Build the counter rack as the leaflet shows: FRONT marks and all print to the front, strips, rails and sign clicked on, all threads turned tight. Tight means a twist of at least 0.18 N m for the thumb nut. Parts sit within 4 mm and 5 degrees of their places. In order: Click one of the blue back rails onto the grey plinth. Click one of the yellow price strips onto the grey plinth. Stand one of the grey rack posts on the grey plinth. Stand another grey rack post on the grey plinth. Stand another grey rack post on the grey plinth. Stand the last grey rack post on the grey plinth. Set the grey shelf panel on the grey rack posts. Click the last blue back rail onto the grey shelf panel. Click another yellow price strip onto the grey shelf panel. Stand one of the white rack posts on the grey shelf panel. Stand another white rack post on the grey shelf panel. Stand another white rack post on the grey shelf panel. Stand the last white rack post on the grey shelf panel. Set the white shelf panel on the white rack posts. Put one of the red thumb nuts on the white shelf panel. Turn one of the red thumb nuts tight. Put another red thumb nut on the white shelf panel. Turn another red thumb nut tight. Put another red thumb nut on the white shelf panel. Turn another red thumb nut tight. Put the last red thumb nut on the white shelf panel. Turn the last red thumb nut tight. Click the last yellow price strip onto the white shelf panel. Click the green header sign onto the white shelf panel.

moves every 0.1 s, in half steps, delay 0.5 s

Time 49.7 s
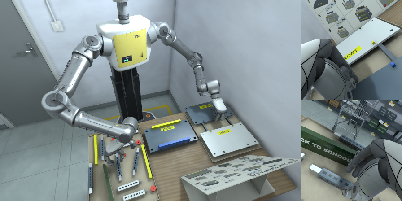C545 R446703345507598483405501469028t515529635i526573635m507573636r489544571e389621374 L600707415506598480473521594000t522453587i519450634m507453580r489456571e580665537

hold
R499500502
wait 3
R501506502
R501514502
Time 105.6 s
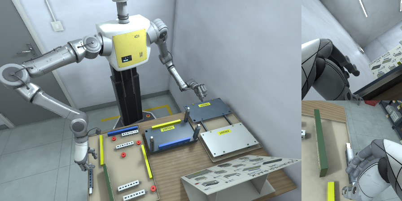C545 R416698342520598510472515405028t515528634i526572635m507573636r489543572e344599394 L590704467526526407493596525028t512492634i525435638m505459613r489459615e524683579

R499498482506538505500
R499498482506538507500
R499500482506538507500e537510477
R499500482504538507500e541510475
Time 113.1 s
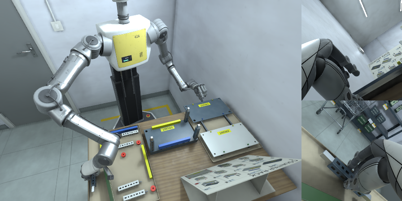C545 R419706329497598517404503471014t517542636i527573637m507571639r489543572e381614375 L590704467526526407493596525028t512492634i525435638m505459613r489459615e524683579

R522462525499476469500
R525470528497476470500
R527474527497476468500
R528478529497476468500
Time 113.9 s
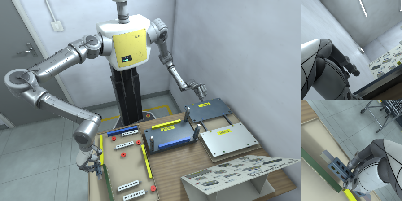C545 R427687335533592520427538443014t517542636i527573637m507572639r489543572e357599384 L590704467526526407493597525028t512492634i525435638m505459613r489459615e524683579

R532494532490478467500
R533498534490478467500
R531500535490478467500
R534500536490480465500
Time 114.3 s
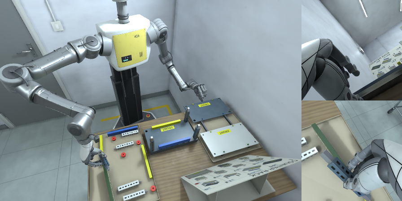C545 R433683341549584525449551430014t517542636i527573637m507572639r489543572e349596390 L590704467526526407493597525028t512492634i525435638m505459613r489459615e524683579

R536502535490480465500
R536504537488482466500
R537504539488482466500
R537506541485484465500
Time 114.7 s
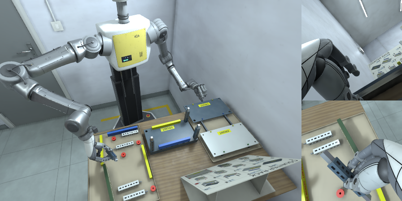C545 R441682348562573529473555421014t517542636i527573637m507572639r489543572e344597394 L590704467526526407493597525028t512492634i525435638m505459613r489459615e524683579

R538506543485486465500
R540508549485488465500
R542506550483490465500
R543508554481492464500
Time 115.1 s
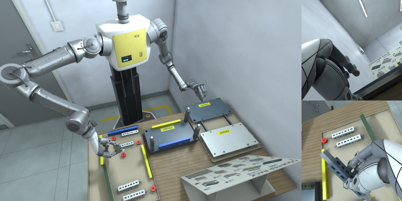C545 R449681355573559534499551414014t517542636i527573637m507572639r489543572e340602397 L590704467526526407493597525028t512492634i525435638m505459613r489459615e524683579

R546506557481496464500
R550506564479500465500
R555506571476504468500
R557506579475508472500
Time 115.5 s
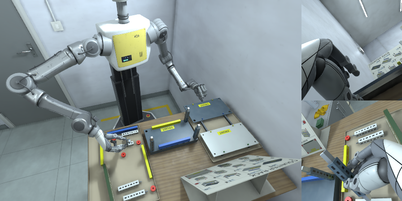C545 R458682364582544537520540410014t517542636i527573637m507572639r489543572e336619403 L590704467526526407493596525028t512492634i525435638m505459613r489459615e524683579

R555506580476510476500
R546506570478510483500
R535508554485510490500
R523512535490506495500
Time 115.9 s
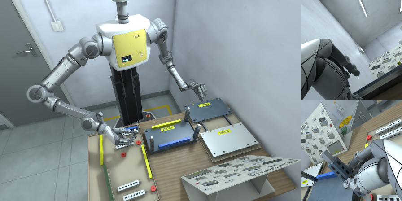C545 R468682376589528536531520407014t517542636i527573637m507572639r489543572e337649419 L590704467526526407493596525028t512492634i525435638m505459613r489459615e524683579

R512516519495504497500
R503512510
hold
hold
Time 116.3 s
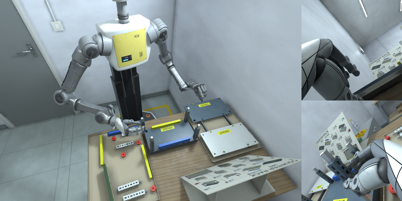C545 R479683391595519526527498404014t517542636i527573637m507572639r489543572e349677446 L590704467526526407493596525028t512492634i525435638m505459613r489459615e524683579

hold
R496498501498500501500
R494500502495502504500
R494502502495504506500
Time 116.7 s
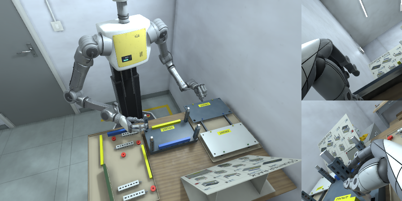C545 R482686395596518521523493403014t517542636i527573637m507572639r489543572e355683456 L590704467526526407493596525028t512492634i525435638m505459613r489459615e524683579

R497502503
R499504502
R499508502
R498510501
R498510501
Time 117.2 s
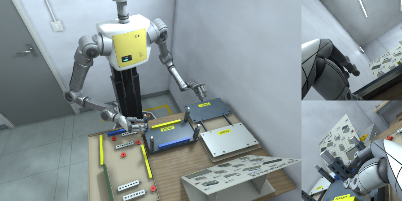C545 R482686395596519521523492403014t517542636i527573637m507572639r489543572e355683457 L590704467526526407493597525028t512492634i525435638m505459613r489459615e524683579

R499510502
R499512502
R499512502
R498510501
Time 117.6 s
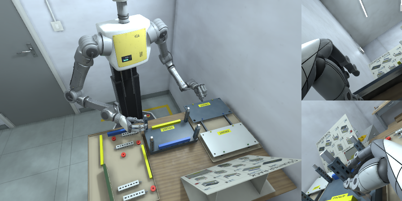C545 R482688395596521519522491403014t517542636i527573637m507572639r489543572e356684458 L590704467526526407493597525028t512492634i525435638m505459613r489459615e524683579

R498508501
R498510501
R498510501
R499510502
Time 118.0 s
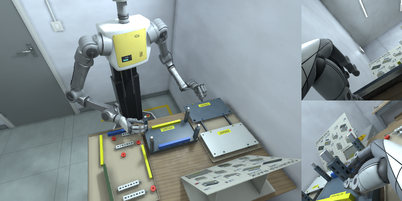C545 R482690395596521519522491403014t517542636i527573637m507572639r489543572e356684459 L590704467526526407493597525028t512492634i525435638m505459613r489459615e524683579

hold
hold
R498500501t500500499i500496499m499489496
Rt497484500i500499500m500503500
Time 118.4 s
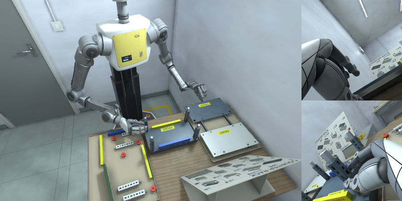C545 R482693395596521519522491403014t517542636i527573637m507572639r489543572e357685460 L590704467526526407493597525028t512492634i525435638m505459613r489459615e524683579

Rt498486499i499500500m500504500
Rt498485498i500502500m501507501
Rt498488499i500501500m500502501
Rt499494500m500499500
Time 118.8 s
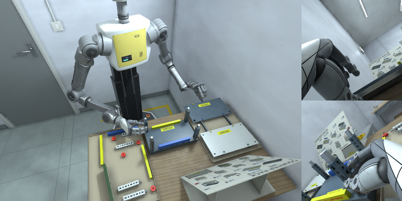C545 R482694396596521519522491403014t517542635i527574638m507572639r489543572e357685460 L590704467526526407493597525028t512492634i525435638m505459613r489459615e524683579

Rt500499501m500497500
Rt500502501i500499500
Rt500502501
Rm500499500
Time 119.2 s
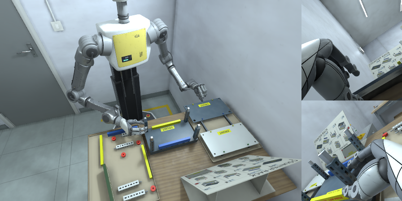C545 R482694395596521519522491403031t515528635i527574637m507576639r489543572e357685460 L590704467526526407493597525028t512492634i525435638m505459613r489459615e524683579

hold
hold
Lt501494500i501489501
Lt500501500i501500500
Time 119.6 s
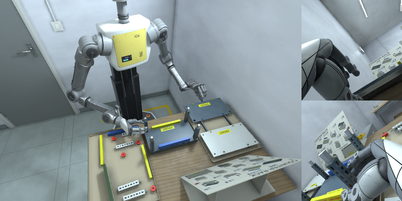C545 R482694395596521519522491403036t514522635i527574637m507574640r489543572e357685460 L590704467526526407493597525028t512492634i525435638m505459613r489459615e524683579

Lt500501500i500501500
hold
Li500501500
hold
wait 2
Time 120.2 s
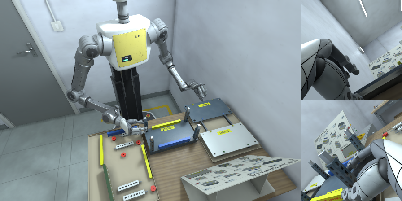C545 R482694395596521519522491403034t514523636i527574637m507573640r489543572e357685460 L590704467526526407493597525027t512490634i526434639m505459613r489459615e524683579

hold
Li500498500
Li499500500
Li500499500
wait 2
Li501496501
hold
Li500497500
Li500501500
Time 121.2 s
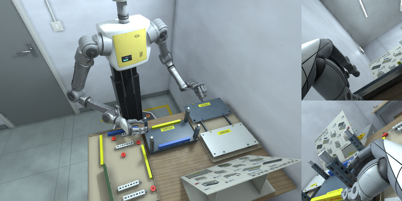C545 R482694395596521519522491403034t514523636i527574637m507573640r489543572e357685460 L590704467526526407493597525027t512491634i525437638m505459613r489459615e524683579

Li499503499
Li499506498
Li499503499
Lt501494500i500499499
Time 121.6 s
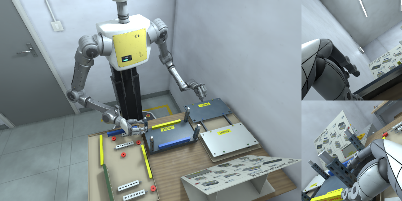C545 R482694395596521519522491403034t514523636i527574637m507573640r489543572e357685460 L590704467526526407493597525028t512492634i526435638m505459613r489459615e524683579

Lt500501500i499504498
Li499506497
Li499508496
Lt500501500i499506496
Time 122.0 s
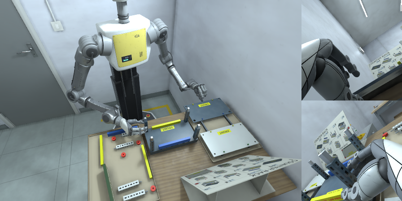C545 R482694395596521519522491403034t514523636i527574637m507573640r489543572e357685460 L590704467526526407493597525026t512492634i525440637m505459613r489459615e524683579

Li499506496
Li499505496
Li499505495
Li499504495
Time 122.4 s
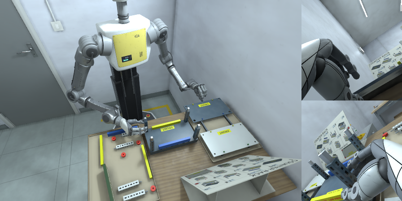C545 R482694395596521519522491403034t514523636i527574637m507573640r489543572e357685460 L590704467526526407493597525023t512492634i524445634m505459613r489459615e524683579

Li499504495
Li499504494
Li500504494
Li499504494
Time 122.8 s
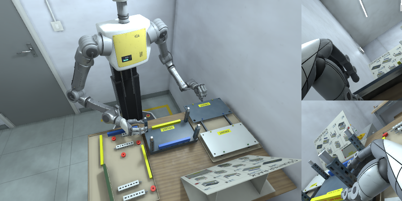C545 R482694395596521519522491403034t514523636i527574637m507573640r489543572e357685460 L590704467526526407493597525020t512492634i522452629m505459613r489459615e524683579

R496498501 L499498498
R480492497 L502498485
R466486491499500502500 L507496469
R454482472497500509500 L512496455
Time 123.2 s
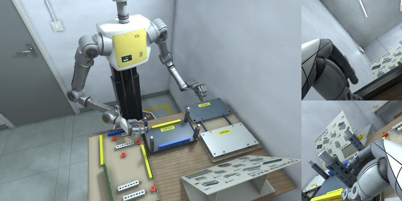C545 R482694395596521519522491403034t514523636i527574637m507573640r489543572e357685460 L590704467526526407493597525017t512492634i521458621m505459613r489459615e524683579

R448480453494502516500 L512496448
R451480435493504525500t500501499i499502499m499502498e444442418 L509496453
R457484425493504531500i498503499m499505498e449430398 L507498467
R461486424491502534500i498504499m500505498 L504500484
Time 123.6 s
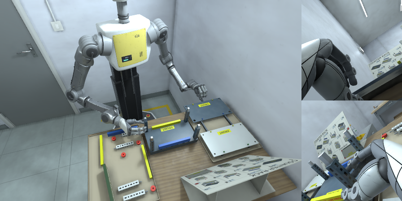C545 R479693395596521519522491403034t514523636i527574638m507573640r489543572e356684460 L590704465526526407493597525015t512492634i521461616m505459613r489459615e525683578

R465484431492502536500i499502499m500502497
R469484436490502536500m500500498
R470484440490502536500
R470484442490502536500
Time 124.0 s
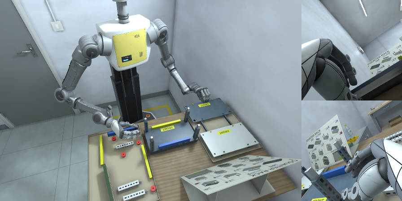C545 R469690384592535517521490403034t514524635i527574637m507574639r489543572e346675450 L593704455526526407493597525015t512492634i521461616m505459613r489459615e528687570

R473486443492500536500
R473486445492500536500
R471484446492500538500
R471482450492500538500
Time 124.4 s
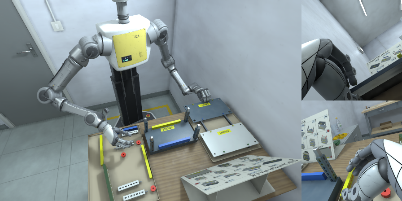C545 R462689369580558513523490403037t514524635i525577636m507577636r489543572e338658428 L593704454526526407493597525015t512492634i521461616m505459613r489459615e529687569

R471482450492500538500e519414444
R469480451494500537500e519420453
R467478451494500537500e520430461
R464476456494500537500e521440467
